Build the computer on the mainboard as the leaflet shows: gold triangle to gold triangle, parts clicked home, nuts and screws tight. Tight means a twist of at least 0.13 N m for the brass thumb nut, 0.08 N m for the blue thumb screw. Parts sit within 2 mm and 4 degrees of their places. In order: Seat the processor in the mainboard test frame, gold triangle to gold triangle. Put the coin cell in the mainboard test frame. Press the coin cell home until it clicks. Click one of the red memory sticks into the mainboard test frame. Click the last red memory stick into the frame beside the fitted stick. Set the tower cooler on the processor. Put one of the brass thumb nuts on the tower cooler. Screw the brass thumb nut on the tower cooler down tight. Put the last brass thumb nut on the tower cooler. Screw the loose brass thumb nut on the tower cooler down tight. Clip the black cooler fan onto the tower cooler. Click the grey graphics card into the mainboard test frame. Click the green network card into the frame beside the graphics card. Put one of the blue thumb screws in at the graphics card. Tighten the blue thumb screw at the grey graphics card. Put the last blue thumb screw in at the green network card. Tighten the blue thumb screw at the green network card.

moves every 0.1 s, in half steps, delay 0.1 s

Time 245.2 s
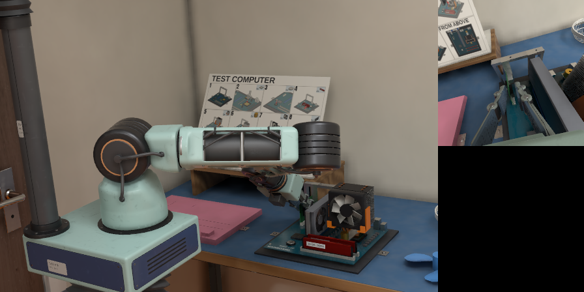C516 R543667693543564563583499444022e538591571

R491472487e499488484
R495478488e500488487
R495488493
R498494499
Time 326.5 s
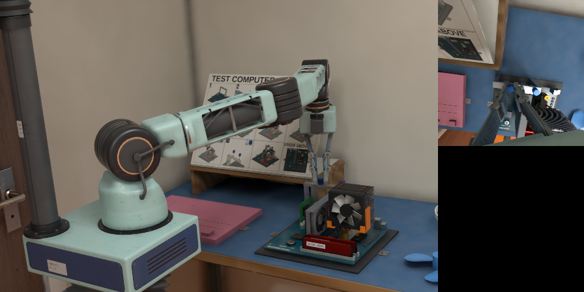C516 R557650706501600501593500464014e526579623

R500500500500598500500
R500500500502598501500
R500500500502598501500
R500500500501598503500e499500502
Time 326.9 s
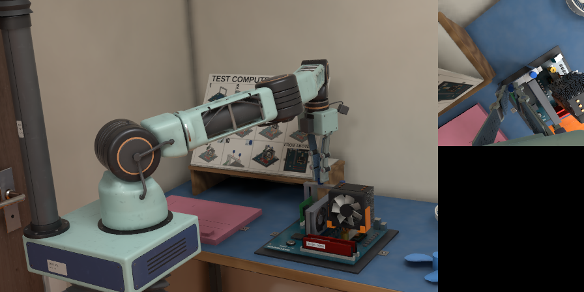C516 R557650706501600501545501411014e526577622

R500500500499598502500
R500500500500598500500
R500500500500598500500
R500500500502598501500
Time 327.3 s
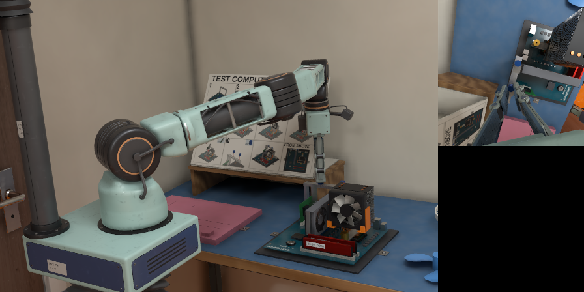C516 R557650706501600501475501403014e525577623

R500500500502598501500e502502501
R500500500501600503500
R500500500501598503500
R501500498500594500500
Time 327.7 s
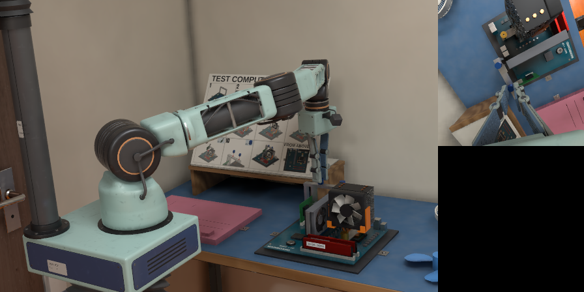C516 R557650706501600501416501445014e525576623

R500500500500574500500
R500500500500548500500
R500500500500526500500
hold
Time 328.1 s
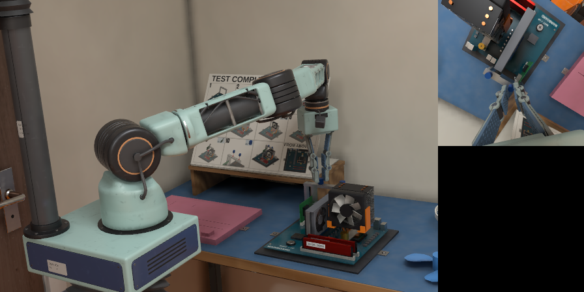C516 R557650706501600501402501481014e525575623

hold
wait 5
R500500500500516500500
R500500500500530500500
R500500500502522501500
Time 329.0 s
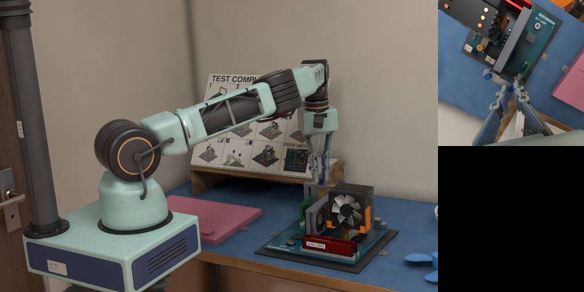C516 R557650705501600500401501489014e525575623

hold
hold
R499502502500502500510
hold
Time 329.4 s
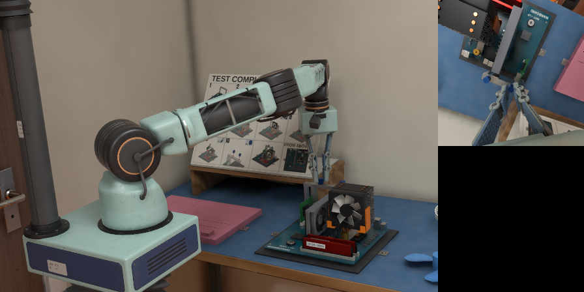C516 R557650705501600501400501495014e525575623

hold
hold
R501498498
R500494500
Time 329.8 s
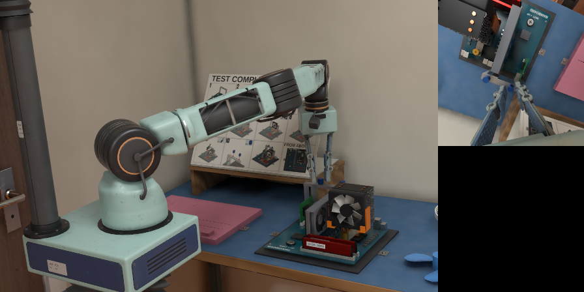C516 R557650706501600501400501496024e525575623

R500490500
R500486500
R500484500
hold
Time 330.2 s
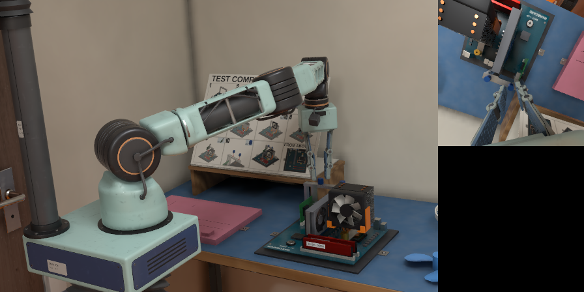C516 R557648705501600501400501496024e525574623

R500496500
hold
hold
R500484500
R497468496500498500535
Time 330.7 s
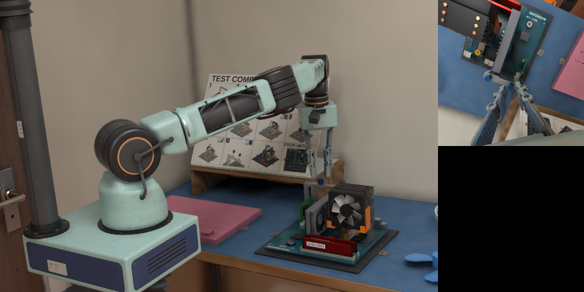C516 R557647705501600501400501496024e525573623

R486450487499494502500
R474444472497490501500e511470463
R460450454500484500500e523462435
R449460441499482502500e523458422
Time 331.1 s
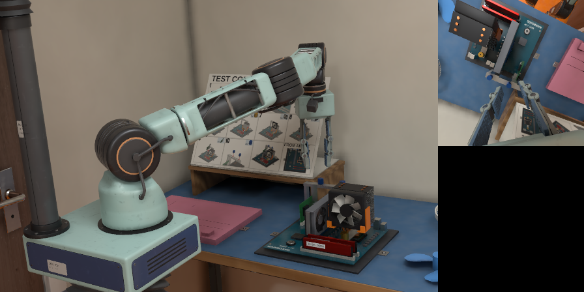C516 R553636701501600501401501490057e527565614

R449468441499484502500e517466433
R453474450497484501500
R467480464496488503500
R480484477498492504500
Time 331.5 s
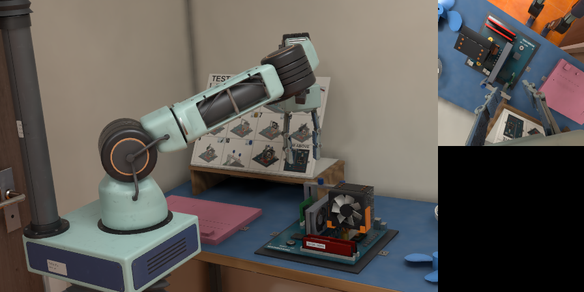C516 R543629690501600500403502478059e530559602

R492492489
R497498496
hold
hold
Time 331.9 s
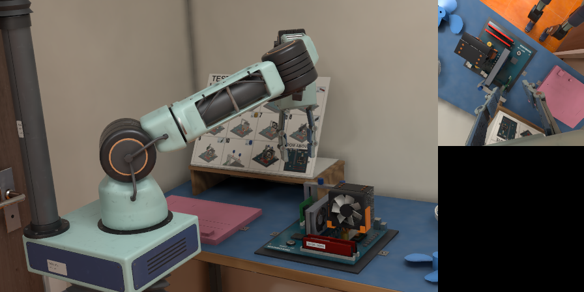C516 R541628687500600500403500475059e530558600

R500500500
hold
hold
hold
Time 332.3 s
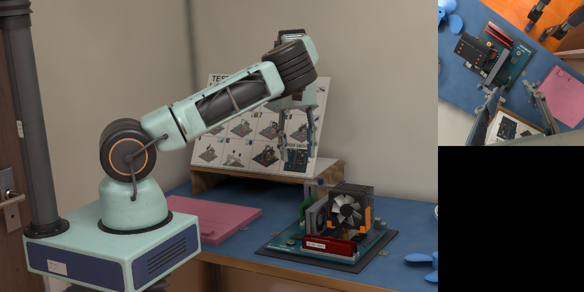C516 R541628687500600500403500475059e530558600

hold
hold
hold
hold
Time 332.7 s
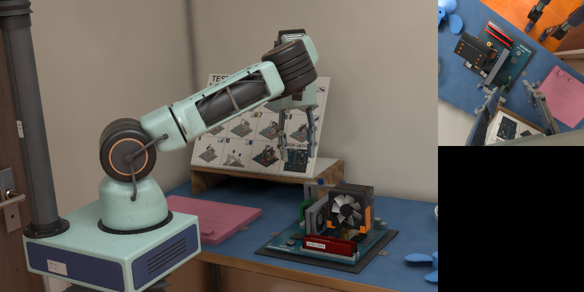C516 R541628687500600500403500475059e530558600

done
